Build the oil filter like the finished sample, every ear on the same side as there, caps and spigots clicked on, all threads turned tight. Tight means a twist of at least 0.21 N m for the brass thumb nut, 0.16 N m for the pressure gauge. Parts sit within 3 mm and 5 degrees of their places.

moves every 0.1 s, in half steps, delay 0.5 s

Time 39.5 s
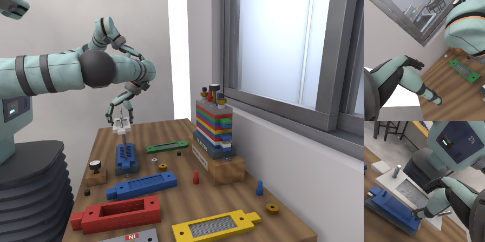C517 R440558443500600491403498475052t512506604i520571605m506571605e446507385 L448516486500600500404500474081t513510603i518411604m503410605e382493537

hold
R497500497499502501500
R497500497
R497500497500500500500
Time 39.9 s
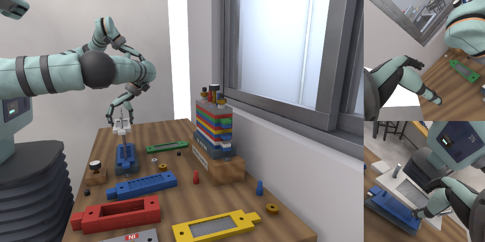C517 R440559443500600491403498476052t512506604i520571605m506571605e447508385 L448516486500600500404500474081t513510603i518411604m503410605e382493538

R497500497
R497500497
R497500497500498500500
hold
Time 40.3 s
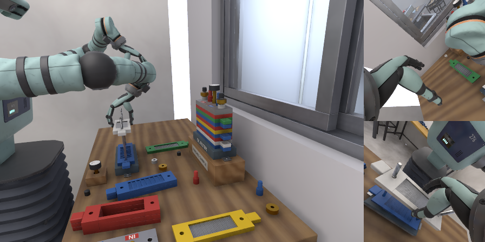C517 R440560443500600491403497476052t512506604i520571605m506571605e446508385 L448516487500600500404500474081t513510603i518411604m503410605e382493538

hold
hold
R497514497
R499536499
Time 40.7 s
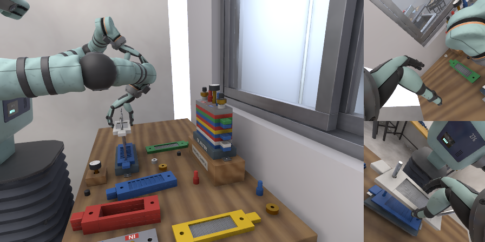C517 R440560443500600491403498476052t512506604i520571605m506571605e446508385 L448516486500600500404500474081t513510603i518411604m503410605e382493538

R499554499
R497564497
R497562497
R499552496t504532494m499486497
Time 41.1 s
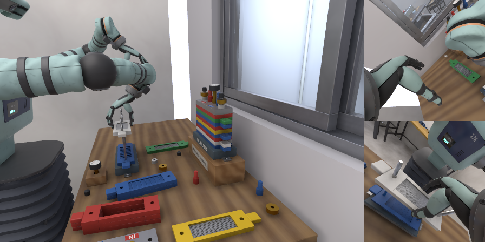C517 R440561443500600491403498475052t512506604i520571605m506571605e446509385 L448516487500600500404500474081t513510603i518411604m503410605e382493538

R497536497
R499524499t503525497i499488499m499489498
R497520497t501508500i500496500m500496500
R497516497t499500500i500501500m501500500
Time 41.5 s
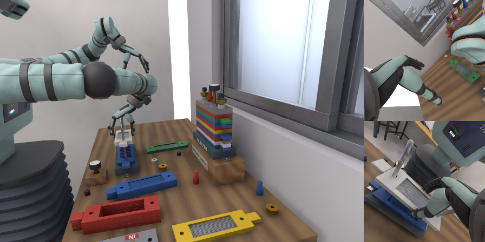C517 R440574443500600490403497475052t513506604i520571605m506571605e446517387 L448516486500600500404500474081t513510603i518411604m503410605e382493538

R500508497t500504500i500499500m500499500
Rt500507500i500498500m500498500
Rt500503500i500498500m500498500
R497498497t500499500i500499500m500499500
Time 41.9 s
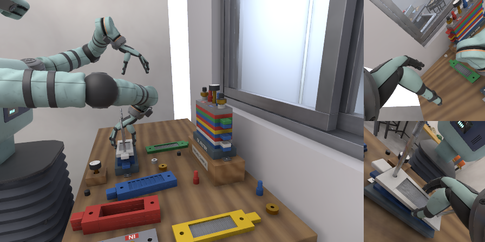C517 R440582443500600491403497475052t513506605i520571605m505571605e445521388 L448516486500600500404500474081t513510603i518411604m503410605e382493537

Rt500498500i500501500m500501500
Rt500498500i500502500m500502500
Rt500498500i500503500m500503500
Rt500495500i500506500m500506500
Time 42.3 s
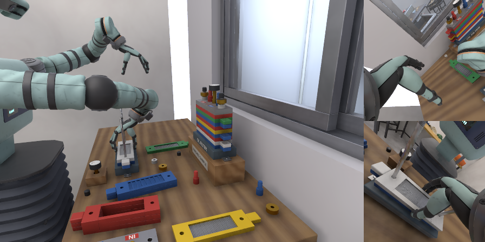C517 R440584443500600491403497475056t513503604i521572605m506572606e445522388 L448516486500600500404500474081t513510603i518411604m503410605e382493538

Rt500495500i500507500m500507500
hold
Rt500499500m499503500
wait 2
R499476496
R499450490500496500500
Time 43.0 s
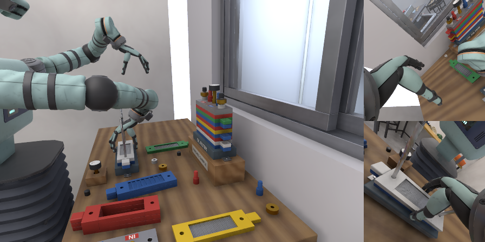C517 R440584443500600491403497475068t513498604i521579605m506579606e445522388 L448516486500600500404500474081t513510603i518411604m503410605e382493538

R503426475500488500500
R504410459501480501500
R506402446501474501500i499500500
R509400438500468500500
R510400436500468500500
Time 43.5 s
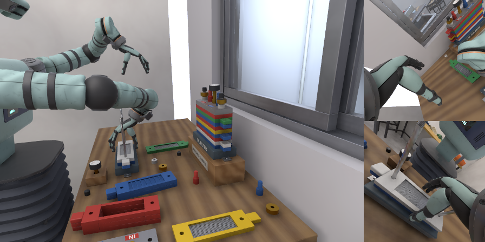C517 R440581442500600491403498475070t513497604i521580605m505581606e446519387 L448516487500600500404500474081t513510603i518411604m503410605e382493538

R509406435501466501500
R511422424501460501500
R516444411500452503500
R517486401500448503500
